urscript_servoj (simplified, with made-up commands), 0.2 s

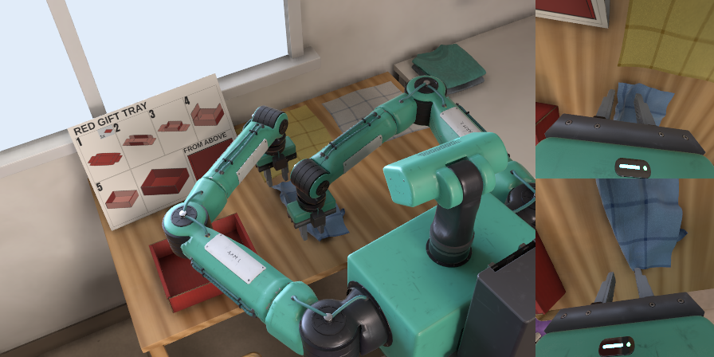R joints 93 11 -92 111 89 -89 107, 438 59 809, 5 -1 -100, -12 -99 0, 36. L joints 89 18 -88 81 89 -92 56, 648 36 808, 0 0 -100, -11 -99 0, 36. Torso joints 453. Base. Camera -402 554 2040, 63 -29 -72, -51 -86 -9
right: servoj([1.6251, 0.1927, -1.6070, 1.9389, 1.5550, -1.5477, 1.8652])
right: rq_move(171)
left: servoj([1.5526, 0.3167, -1.5278, 1.4111, 1.5489, -1.6025, 0.9825])
left: rq_move(171)
set_torso([0.453])
set_base([0.000, 0.000, 0.0000])

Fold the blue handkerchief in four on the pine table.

right: servoj([1.6506, 0.2378, -1.5625, 1.9460, 1.6438, -1.5675, 1.8108])
left: servoj([1.5896, 0.3189, -1.5146, 1.4247, 1.5771, -1.6332, 0.9735])
set_torso([0.451])
set_base([0.000, 0.000, 0.0004])
